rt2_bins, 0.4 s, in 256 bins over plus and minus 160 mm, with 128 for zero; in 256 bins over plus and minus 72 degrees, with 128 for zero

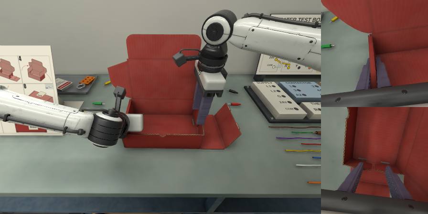R 506 -126 88, 1 0 -100, 100 2 1, 59. L 553 114 20, 76 -1 -65, -1 -100 0, 10. Base. Head 0 42. Camera 149 0 435, 75 0 -67, 0 -100 0

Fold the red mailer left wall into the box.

0 128 127 149 128 128 127 135 128 128 128 128 128 128 236 128 128 128 128 128
